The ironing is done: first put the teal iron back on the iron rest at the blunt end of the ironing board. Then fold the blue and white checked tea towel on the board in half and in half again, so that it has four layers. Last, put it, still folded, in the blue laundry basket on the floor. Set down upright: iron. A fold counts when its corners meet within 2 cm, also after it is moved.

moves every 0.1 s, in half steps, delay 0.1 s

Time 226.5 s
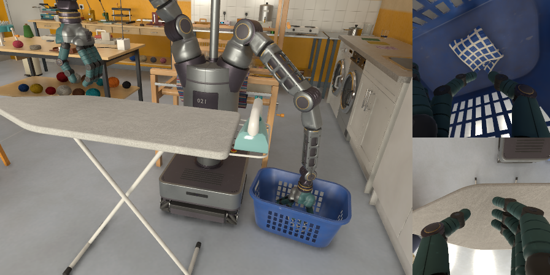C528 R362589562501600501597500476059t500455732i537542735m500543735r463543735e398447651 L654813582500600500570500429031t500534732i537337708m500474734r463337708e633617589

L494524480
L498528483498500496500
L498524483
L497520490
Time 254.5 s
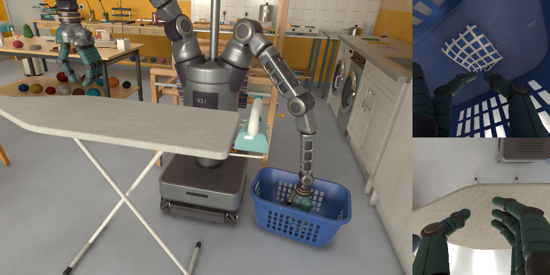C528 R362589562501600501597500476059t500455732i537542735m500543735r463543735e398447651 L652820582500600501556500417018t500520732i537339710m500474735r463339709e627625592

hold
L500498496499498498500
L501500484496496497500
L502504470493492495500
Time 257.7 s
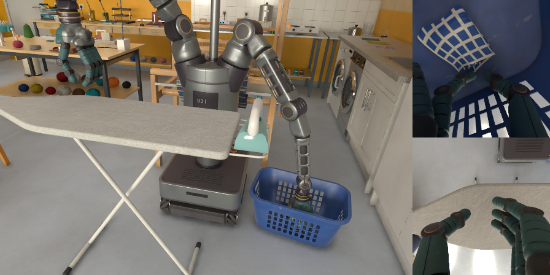C528 R362589562501600501597499476059t500455732i537542735m500543735r463543735e398447651 L653826572506600493563491423018t500520732i537339710m500474735r463339709e620633596

hold
L499496503
L496496505
L491498509
L484498513
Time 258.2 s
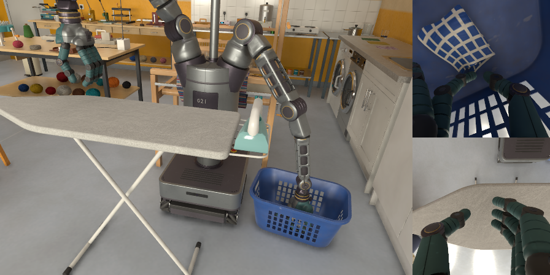C528 R362589562501600501597499476059t500455732i537542735m500543735r463543735e398447651 L653826573506600493563491423018t500520732i537339710m500474735r463339709e620633596

L478498518
L471498522
L467498528
L467498528
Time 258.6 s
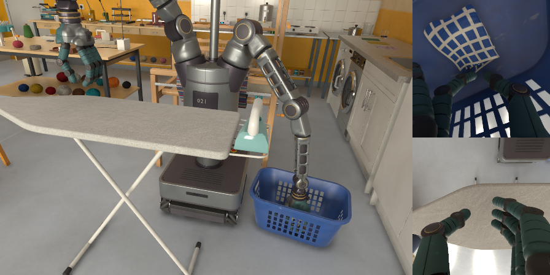C528 R362589562501600501597499476059t500455732i537542735m500543735r463543735e398447651 L649827576506600493563491423017t500520732i537339710m500475734r463339709e623632597

L468498525
L468500525
L472500524
L480500517
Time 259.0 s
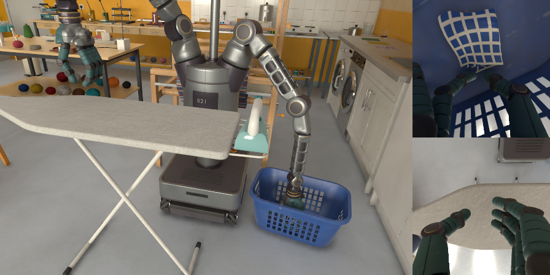C528 R362589562501600501597499476059t500455732i537542735m500543735r463543735e398447651 L643827581506600493563491423016t500520732i537339710m500475734r463339709e628630601

L488500511
L494498505
hold
hold
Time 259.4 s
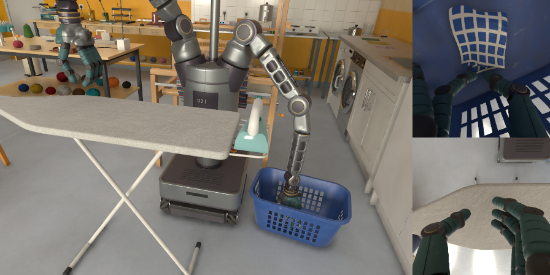C528 R362589562501600501597499476059t500455732i537542735m500543735r463543735e398447651 L640827583506600493563491423015t500520732i537339710m500477734r463339709e630630603

hold
hold
L500486500
L500472500
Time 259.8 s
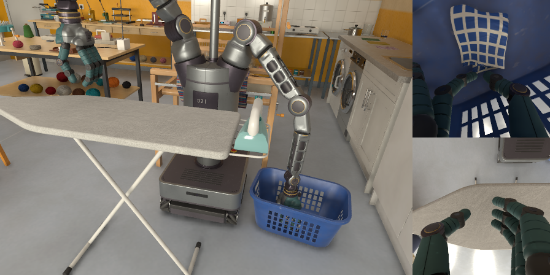C528 R362589562501600501597499476059t500455732i537542735m500543735r463543735e398447651 L640827583506600493563491423015t500520732i537339710m500477734r463339709e630630603

L503460501501498502500e539466507
L502462504502494504500e535466502
L504470503502488504500e524474494
L502480504502484504500e510482484
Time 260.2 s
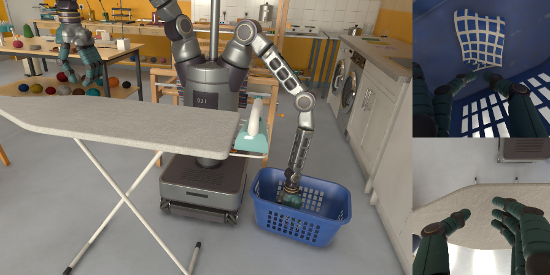C528 R362589562501600501597499476059t500455732i537542735m500543735r463543735e398447651 L640820583506600494565492424017t500520732i537339710m500475735r463339709e639623604

L503486505502482504500e501486479
L505486504502482504500e497488477
L505488504503482505500e493490474
L504488503505482504500
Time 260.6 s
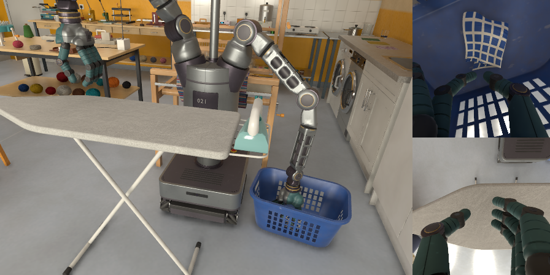C528 R362589562501600500597500476059t500455732i537542735m500543735r463543735e398447651 L640818584504600496574494433017t500520732i537339710m500475735r463339709e640620602

L502490504504482503500
L503488505504484503500
L504488507504484503500
L506488504504482503500
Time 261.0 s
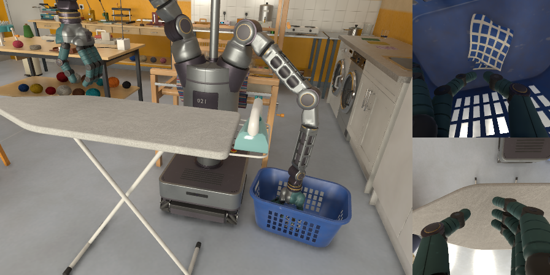C528 R362589562501600501597500476059t500455732i537542735m500543735r463543735e398447651 L641816585502600498581497442017t500520732i537339710m500475735r463339709e639619599

L502490504504484503500
L504490503504488503500
L501492502
hold
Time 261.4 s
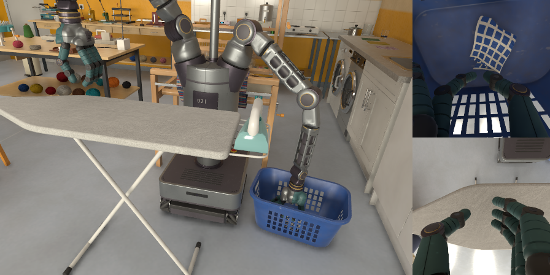C528 R362589562501600500597500476059t500455732i537542735m500543735r463543735e398447651 L642815585499600500588500452017t500520732i537339710m500475735r463339709e637617594

L497498504500500500500
hold
hold
hold
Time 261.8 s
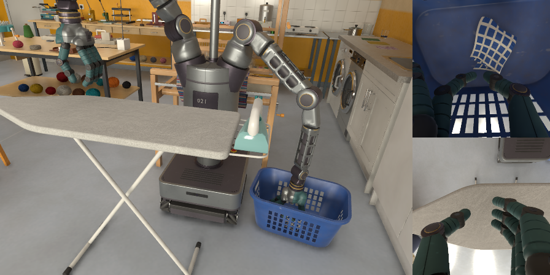C528 R362589562501600501597500476059t500455732i537542735m500543735r463543735e398447651 L642815586499600500588501452017t500520732i537339710m500475735r463339709e637617594

Lt500512499m500507500
hold
Lt500513500
Lt500514501
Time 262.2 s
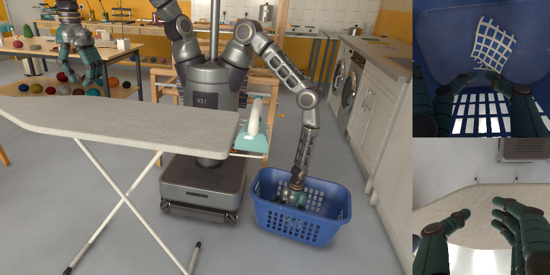C528 R362589562501600501597499476059t500455732i537542735m500543735r463543735e398447651 L642815586499600500588501452021t500530731i537339710m500480735r463339709e637617594

hold
hold
Lt500503500
hold
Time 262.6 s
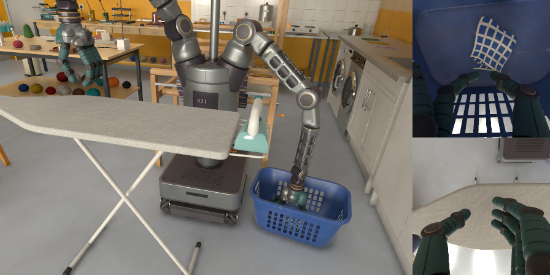C528 R362589562501600501597500476059t500455732i537542735m500543735r463543735e398447651 L642815586499600500588501452031t500541732i537339710m500482735r463339709e637617594

hold
L498514501497498495500
L496528502497496490500
L494538505497496490500
L497532499495496491500
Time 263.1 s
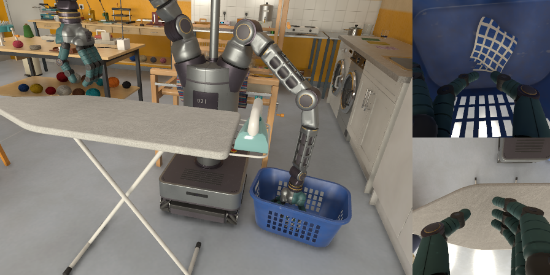C528 R362589562501600501597499476059t500455732i537542735m500543735r463543735e398447651 L641818586502600499588498453031t500541732i537339710m500482735r463338709e637620597

L498526501495498494500
L498520501495498496500
L502516499
L498514501
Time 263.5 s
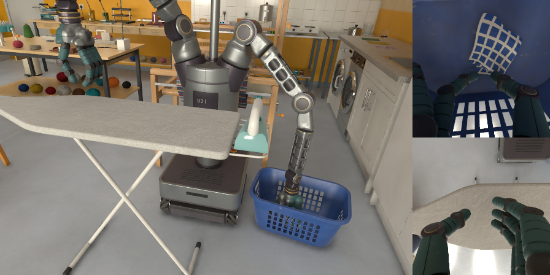C528 R362589562501600501597499476059t500455732i537542735m500543735r463543735e398447651 L641824586507600497589493455031t500542732i537339710m500482735r463338709e634626603

L502508499
hold
hold
hold
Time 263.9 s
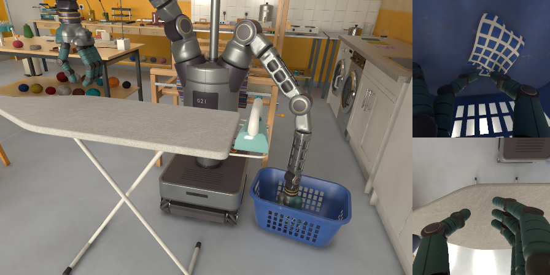C528 R362589562501600501597499476059t500455732i537542735m500543735r463543735e398447651 L641826586507600497589493455031t500541732i537339710m500482735r463338709e632629604

hold
hold
L500500500
L500502500
L498504501
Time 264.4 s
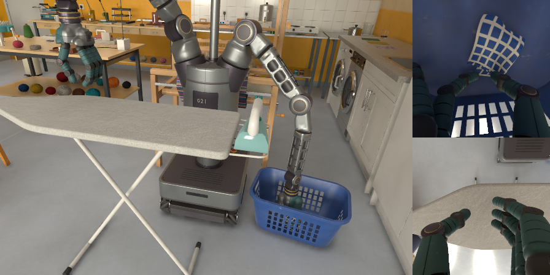C528 R362589562501600501597499476059t500455732i537542735m500543735r463543735e398447651 L641826586507600497589492455031t500541732i537339710m500482735r463338709e631629604

L498500501
hold
L500498500
hold
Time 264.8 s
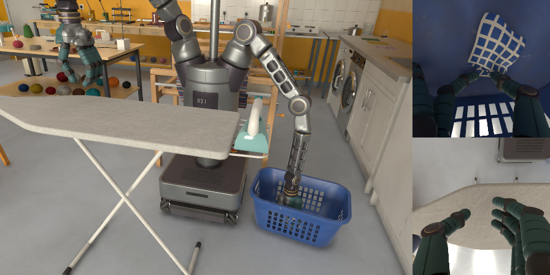C528 R362589562501600501597499476059t500455732i537542735m500543735r463543735e398447651 L641827586507600497589492455031t500541732i537339710m500482735r463338709e631630604

hold
hold
hold
L499500503
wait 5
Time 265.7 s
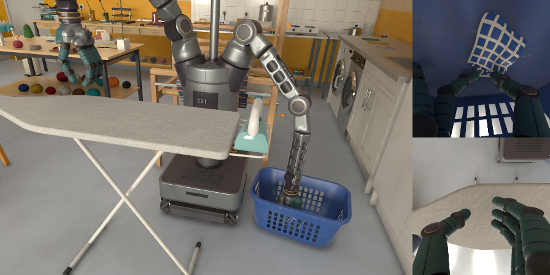C528 R362589562501600500597499476059t500455732i537542735m500543735r463543735e398447651 L641827586507600497589492455030t500541732i537339710m500482734r463338709e630630604

L498500501
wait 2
L499500503
L499502503499500498500
L497502504498500496500
L496500502
L498500501
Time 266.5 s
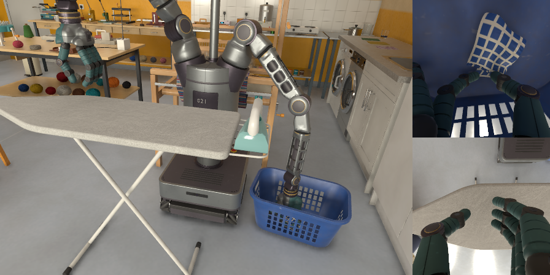C528 R362589562501600501597499476059t500455732i537542735m500543735r463543735e398447651 L641827586509600496589491456029t500541732i537339710m500483734r463338709e631630606

L500502500
hold
hold
hold
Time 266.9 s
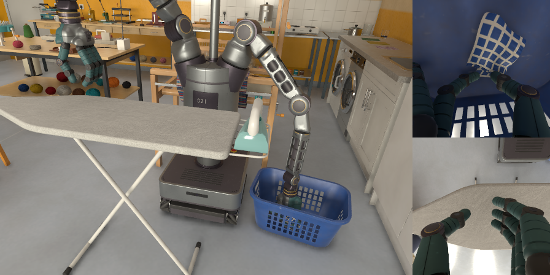C528 R362589562501600501597499476059t500455732i537542735m500543735r463543735e398447651 L641827586509600496589490456029t500541732i537339710m500484734r463338709e631631607

Lt500490500
L499502503t500488500
Lt500489500
hold
hold
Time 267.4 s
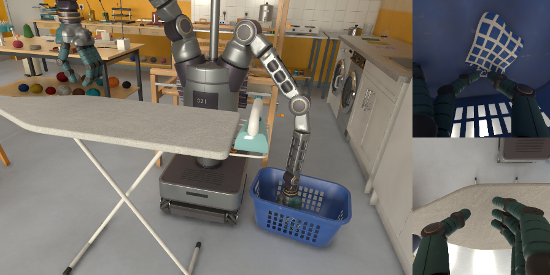C528 R362589562501600500597499476059t500455732i537542735m500543735r463543735e398447651 L642827586509599496589490456019t500531732i537339710m500483734r463338709e631631607

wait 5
L496504505501500502500
hold
hold
L495504503501500502500
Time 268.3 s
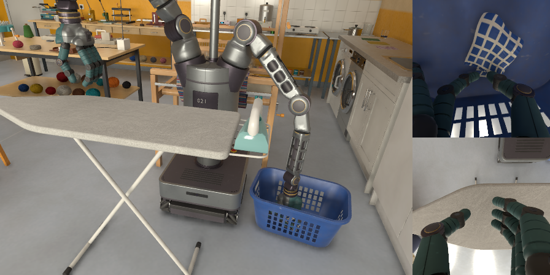C528 R362589562501600500597499476059t500455732i537542735m500543735r463543735e398447651 L642827586509600496589490455019t500530732i537339710m500483734r463338709e631631606

hold
hold
L496504505
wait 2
Lt500511500
hold
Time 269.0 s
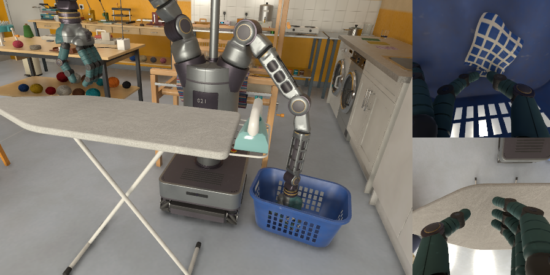C528 R362589562501600500597499476059t500455732i537542735m500543735r463543735e398447651 L642827586509600496589490456019t500530732i537339710m500483734r463338709e631631606

hold
hold
hold
hold
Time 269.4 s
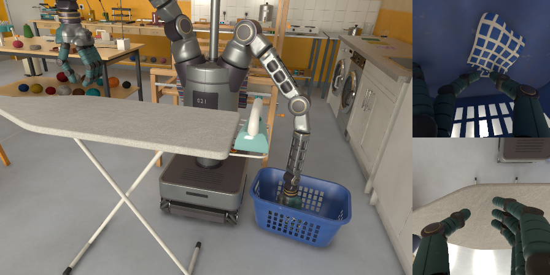C528 R362589562501600500597499476059t500455732i537542735m500543735r463543735e398447651 L642827586508600496589491456026t500539731i537339710m500485733r463338709e631631606

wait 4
L499502503501500502500
hold
hold
L499504503
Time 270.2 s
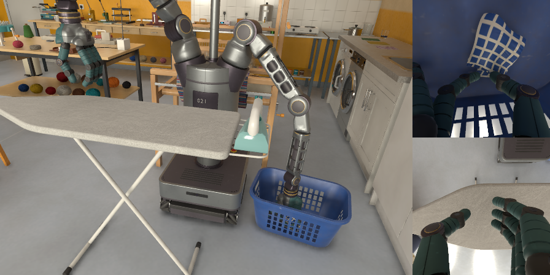C528 R362589562501600500597499476059t500455732i537542735m500543735r463543735e398447651 L642827586508600496589491456026t500539731i537339710m500485733r463338709e630631605

hold
hold
L499504503501500502500
hold
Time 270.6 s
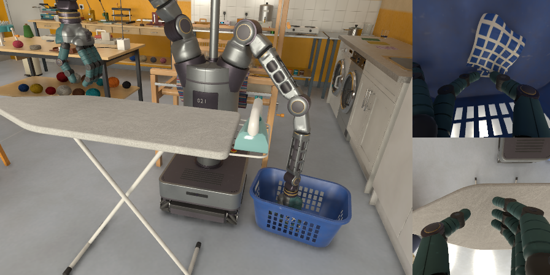C528 R362589562501600500597499476059t500455732i537542735m500543735r463543735e398447651 L642827586508600496589491455025t500539731i537339710m500485733r463338709e630631604

hold
hold
hold
Lt500513501
hold
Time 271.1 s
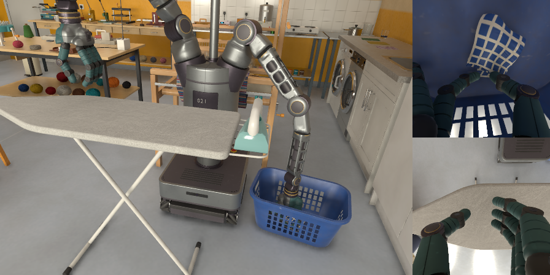C528 R362589562501600500597499476059t500455732i537542735m500543735r463543735e398447651 L642827586508600497589492456027t500540731i537339710m500485733r463338709e629631604

hold
L496502505
hold
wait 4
L497492506
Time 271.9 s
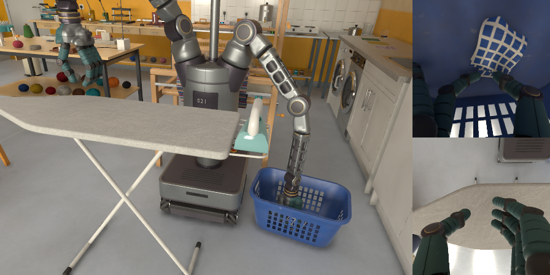C528 R362589562501600500597499476059t500455732i537542735m500543735r463543735e398447651 L642827586508600497589492456034t500549731i537339710m500486732r463338709e629631604

L497480504
L503470501
L507466496
L509468495t500501500
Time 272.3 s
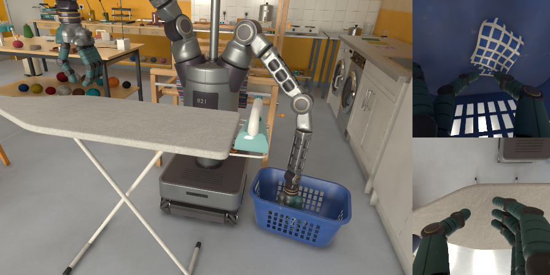C528 R362589562501600501597499476059t500455732i537542735m500543735r463543735e398447651 L642824586508600497589491455040t500551732i537339710m500482734r463338709e634628605

L512474496
hold
hold
hold
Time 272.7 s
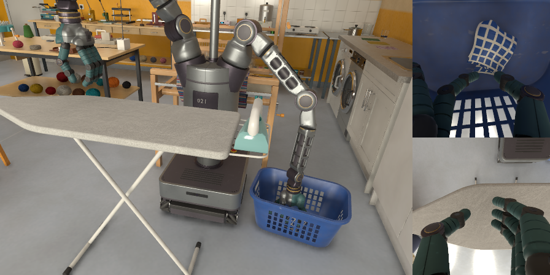C528 R362589562501600501597499476059t500455732i537542735m500543735r463543735e398447651 L644820585507600497589492455041t500551732i537339710m500482734r463338709e638623605

hold
Lt500485501m500494499
Lt500488502
Lt500488502m500494499
Lt500486500m500492500
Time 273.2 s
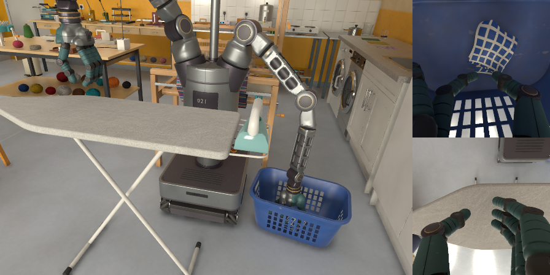C528 R362589562501600501597500476059t500455732i537542735m500543735r463543735e398447651 L644820585507600497589492455035t500541733i537339710m500477733r463338709e638623604

Lt500484499m500491500
Lt500484498m500490501
Lm500490501
Lm500489501
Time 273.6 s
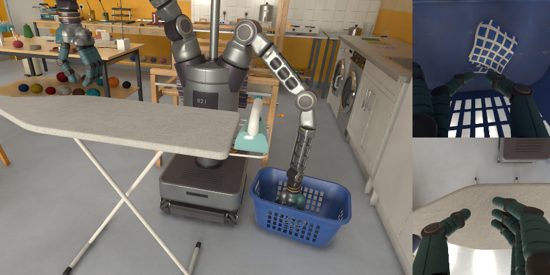C528 R362589562501600501597500476059t500455732i537542735m500543735r463543735e398447651 L644820585507600497589492455029t500526733i537339710m500468734r463338709e638623604

Lm500490501
Lm500491500
hold
hold
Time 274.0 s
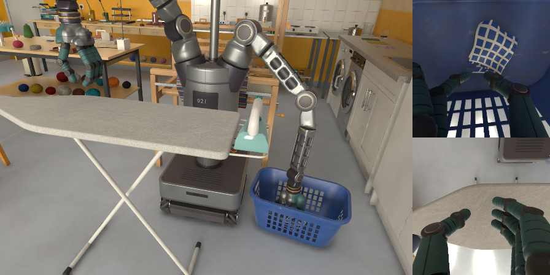C528 R362589562501600501597499476059t500455732i537542735m500543735r463543735e398447651 L644820585507600497589492455036t500521732i537339710m500456735r463338709e638623604

hold
L512504492501504502500
L525510483502508504500
L531514477
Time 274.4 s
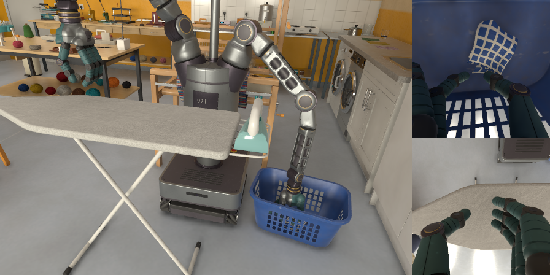C528 R362589562501600500597500476059t500455732i537542735m500543735r463543735e398447651 L644821585507600497589493455039t500521732i537339710m500453734r463338709e637624603

L527512477500506500500
L515512486
L508512489501504497500
L500508496
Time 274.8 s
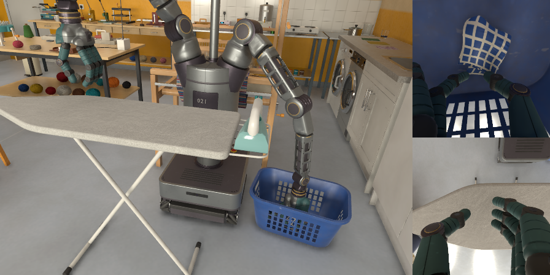C528 R363589562500600501597500476059t500455732i537542735m500543735r463543735e398447651 L649824581504600496587495451039t500521732i537339710m500453734r463338709e624628593

hold
L500498500
hold
hold
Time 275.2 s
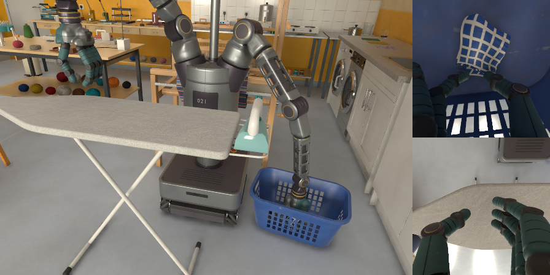C528 R362589562501600500597499476059t500455732i537542735m500543735r463543735e398447651 L649826580505600497587495450039t500521732i537339710m500453734r463338709e620631592

hold
L500502500
L500508500
L498508501
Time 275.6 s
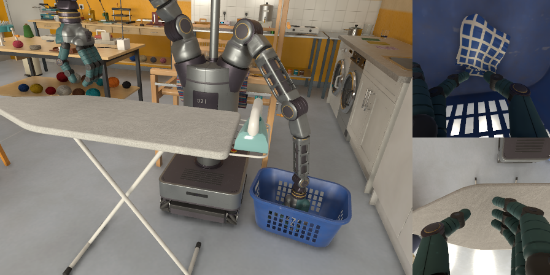C528 R362589562501600500597499476059t500455732i537542735m500543735r463543735e398447651 L649826580505600497587494451039t500521732i537339710m500453734r463338709e620631592

L498506501
hold
L496502502
hold
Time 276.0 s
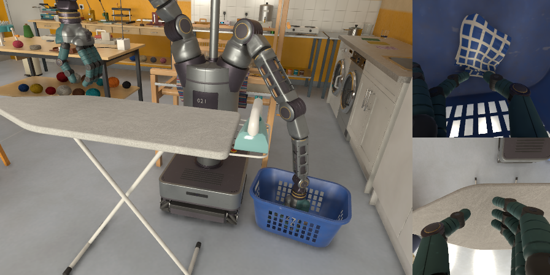C528 R362590562501600500597499476059t500455732i537542735m500543735r463543735e398447651 L649827580505600497587494451038t500520731i537339710m500453734r463338709e617633592

hold
hold
L497500504
L497500504501500502500
hold
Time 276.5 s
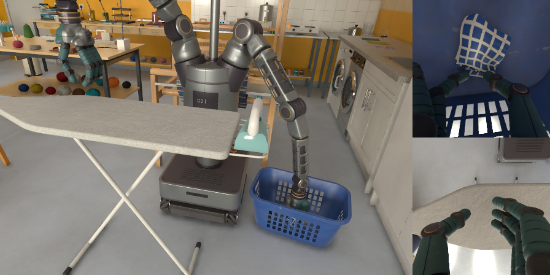C528 R362590562501600500597499476059t500455732i537542735m500543735r463543735e398447651 L649827580505600497587494451038t500520731i537339710m500453734r463338709e618632592

L496502502
hold
hold
hold
Lm500508501
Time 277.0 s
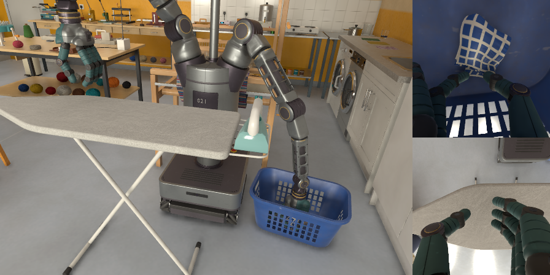C528 R362589562501600500597499476059t500455732i537542735m500543735r463543735e398447651 L649827580505600497587495451038t500520731i537339710m500453734r463338709e617633591

hold
Lm500509501
Lm500508500
hold
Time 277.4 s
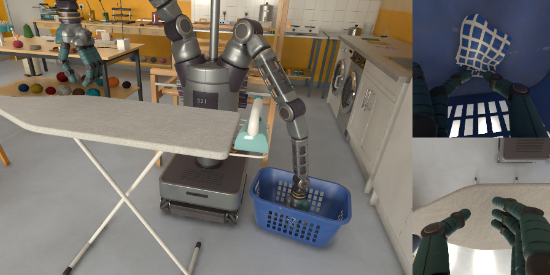C528 R362589562501600500597499476059t500455732i537542735m500543735r463543735e398447651 L649827580504600498587495451030t500520731i537339710m500462735r463338709e617633591

hold
hold
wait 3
L497502504500500500500
L497502504499500498500
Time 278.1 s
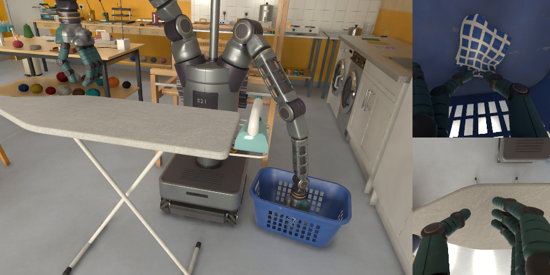C528 R362589562501600500597499476059t500455732i537542735m500543735r463543735e398447651 L649827580505600498587495451027t500520731i537339710m500465735r463338709e617633591

hold
L497502504498500501500
hold
hold
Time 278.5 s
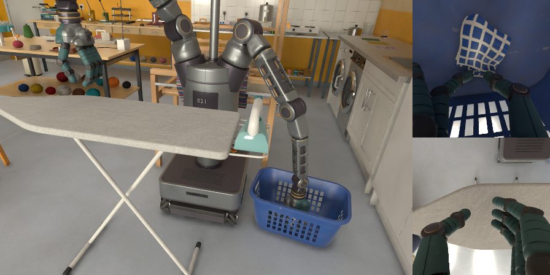C528 R362589562501600500597499476059t500455732i537542735m500543735r463543735e398447651 L649827580506600497587494450027t500520731i537339710m500465735r463338709e618632592

hold
Lm500509500
Lm500507501
Lm500508501
Lm500509500
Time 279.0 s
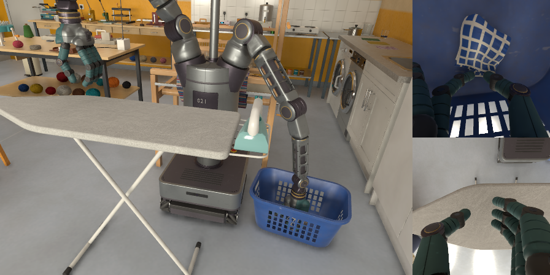C528 R362589562501600500597499476059t500455732i537542735m500543735r463543735e398447651 L649827580505600497587494450022t500521732i537339710m500470735r463338709e618632592

Lm500509499
L498502501
hold
hold
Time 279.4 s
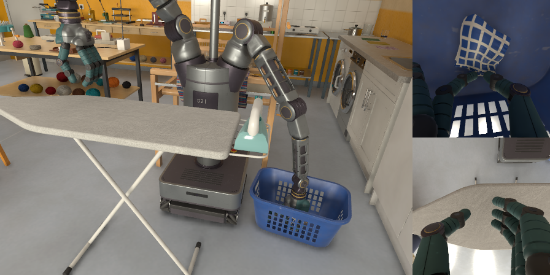C528 R362589562501600500597499476059t500455732i537542735m500543735r463543735e398447651 L650827580506600497587494451013t500520731i537339710m500478735r463338709e618632592

hold
hold
L496500505500500500500
L496502505498500496500
L495502503496500497500
